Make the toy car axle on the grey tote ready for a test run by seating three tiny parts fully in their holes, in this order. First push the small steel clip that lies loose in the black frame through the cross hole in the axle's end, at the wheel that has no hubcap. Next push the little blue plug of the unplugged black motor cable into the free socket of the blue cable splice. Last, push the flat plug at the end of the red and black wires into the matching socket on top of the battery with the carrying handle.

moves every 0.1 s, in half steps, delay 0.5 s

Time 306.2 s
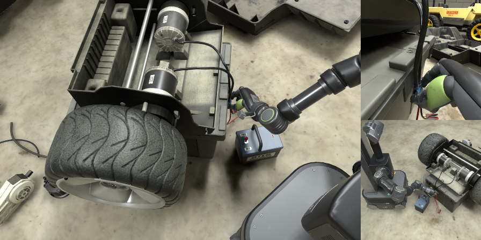C562 R528724383438576520515487598008t517533613i519564612m507551561r488548555l474545551e615650363

hold
hold
hold
R497498499
hold
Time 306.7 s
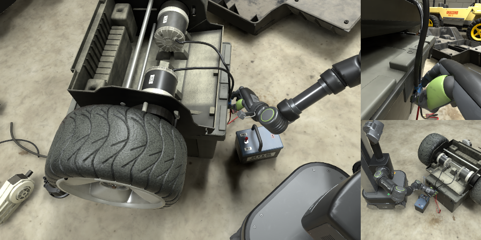C562 R528723382438576520515487598008t517533613i519564612m507551561r488548555l474545551e615650363

R496498500
hold
hold
hold
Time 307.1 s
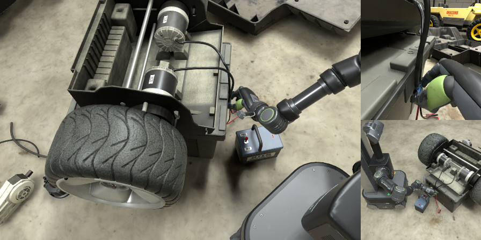C562 R528723382438576520515487598008t517533613i519564612m507551561r488548555l474545551e615650363

hold
R499500498
R502504499
R504508498501498506500
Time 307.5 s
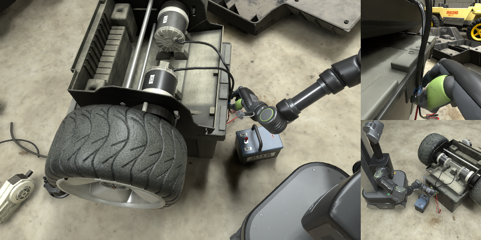C562 R528723383438576520515487598008t517533613i519564612m507551561r488548555l474545551e615650363

R504508498501500511500
R504506498502500517500
R501504497504500521500
R501504497503500523500
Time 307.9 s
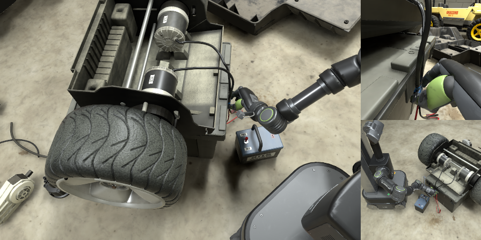C562 R528724382438576520515487598008t517533613i519564612m507551561r488548555l474545551e614650363

R502502499503500523500
R502502499503500519500
R501502497501500515500
R499500498500500509500
